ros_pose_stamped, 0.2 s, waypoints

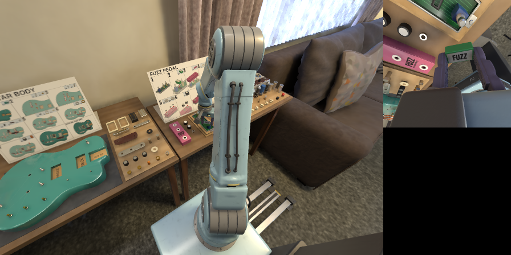R 444 -211 894, -1 1 -100, -70 -71 0, 37. Camera 7 142 1447, 58 -37 -73, -54 -84 0
pose: {position: {x: 0.4441, y: -0.2108, z: 0.8938}, orientation: {x: -0.925, y: 0.381, z: 0.005, w: 0.001}}
gripper: {position: 0.0366}

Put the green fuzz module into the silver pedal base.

pose: {position: {x: 0.4665, y: -0.2259, z: 0.8992}, orientation: {x: -0.986, y: 0.164, z: 0.004, w: 0.003}}
gripper: {position: 0.0287}
